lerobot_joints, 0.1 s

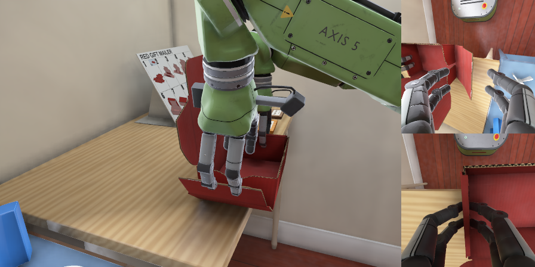R joints -11 -4 68 44 127 139 47, 530 -108 56, 0 0 -100, -2 100 0, 2, tips 19 -12 145, 18 7 146, -18 7 146, -18 -12 147. L joints 16 -17 94 38 88 -155 -29, 497 231 155, 7 -34 -94, -1 94 -34, 70, tips 18 43 146, 18 -43 147, -18 -43 146, -18 42 146. Torso joints 647. Base. Camera 378 621 357, 37 -86 -35, -92 -39 -3
{"right_j1.pos": -11.3, "right_j2.pos": -3.7, "right_j3.pos": 68.4, "right_j4.pos": 43.8, "right_j5.pos": 126.6, "right_j6.pos": 139.2, "right_j7.pos": 46.7, "right_grip.pos": 2, "right_thumb_x.pos": 18.7, "right_thumb_y.pos": -11.9, "right_thumb_z.pos": 145.4, "right_index_x.pos": 18.4, "right_index_y.pos": 6.6, "right_index_z.pos": 145.6, "right_middle_x.pos": -18.4, "right_middle_y.pos": 6.9, "right_middle_z.pos": 145.5, "right_ring_x.pos": -18.4, "right_ring_y.pos": -11.5, "right_ring_z.pos": 146.9, "left_j1.pos": 16.5, "left_j2.pos": -16.6, "left_j3.pos": 94.5, "left_j4.pos": 37.9, "left_j5.pos": 88.4, "left_j6.pos": -154.8, "left_j7.pos": -29.4, "left_grip.pos": 55, "left_thumb_x.pos": 18.2, "left_thumb_y.pos": 42.5, "left_thumb_z.pos": 146.3, "left_index_x.pos": 18.4, "left_index_y.pos": -43.2, "left_index_z.pos": 146.8, "left_middle_x.pos": -18.4, "left_middle_y.pos": -42.8, "left_middle_z.pos": 146.4, "left_ring_x.pos": -18.4, "left_ring_y.pos": 42.4, "left_ring_z.pos": 146.0, "t1.pos": 646.7, "forward.pos": 0.0, "left.pos": 0.0, "turn_left.pos": 0.0}

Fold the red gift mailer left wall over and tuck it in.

{"right_j1.pos": -11.3, "right_j2.pos": -3.4, "right_j3.pos": 68.1, "right_j4.pos": 43.7, "right_j5.pos": 126.8, "right_j6.pos": 139.1, "right_j7.pos": 46.8, "right_grip.pos": 0, "right_thumb_x.pos": 18.7, "right_thumb_y.pos": 19.6, "right_thumb_z.pos": 125.4, "right_index_x.pos": 18.4, "right_index_y.pos": -35.6, "right_index_z.pos": 111.6, "right_middle_x.pos": -18.4, "right_middle_y.pos": -36.1, "right_middle_z.pos": 111.1, "right_ring_x.pos": -18.4, "right_ring_y.pos": 35.4, "right_ring_z.pos": 109.6, "left_j1.pos": 17.5, "left_j2.pos": -12.4, "left_j3.pos": 92.9, "left_j4.pos": 34.2, "left_j5.pos": 89.1, "left_j6.pos": -155.4, "left_j7.pos": -29.8, "left_grip.pos": 50, "left_thumb_x.pos": 18.2, "left_thumb_y.pos": 36.6, "left_thumb_z.pos": 146.2, "left_index_x.pos": 18.4, "left_index_y.pos": -37.7, "left_index_z.pos": 145.8, "left_middle_x.pos": -18.4, "left_middle_y.pos": -36.8, "left_middle_z.pos": 146.4, "left_ring_x.pos": -18.4, "left_ring_y.pos": 36.4, "left_ring_z.pos": 146.0, "t1.pos": 646.8, "forward.pos": 0.1, "left.pos": 0.0, "turn_left.pos": 0.0}
